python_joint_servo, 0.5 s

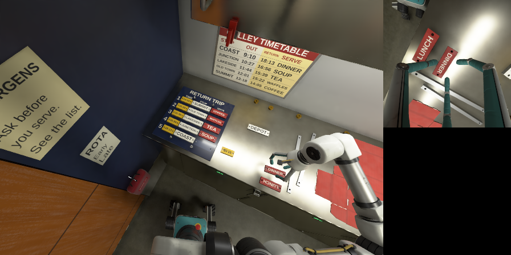R joints 112 86 -81 112 -82 107 -138, 423 -406 36, 0 0 -100, 96 -27 0, 57, tips 0 -35 199, 30 17 199, -30 17 199. Torso joints 201. Base. Camera 213 -4 820, 45 5 -89, 10 -99 -1
arm.servo_j([1.948, 1.508, -1.420, 1.954, -1.437, 1.867, -2.403])
arm.gripper.move(0.057)
arm.move_thumb(0.000, -0.035, 0.199)
arm.move_index(0.030, 0.017, 0.199)
arm.move_middle(-0.030, 0.017, 0.199)
torso.move(0.201)
base.move(0.000, 0.000, 0.000)

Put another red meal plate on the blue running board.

arm.servo_j([1.923, 1.513, -1.434, 1.967, -1.448, 1.841, -2.388])
arm.move_middle(-0.029, 0.017, 0.199)
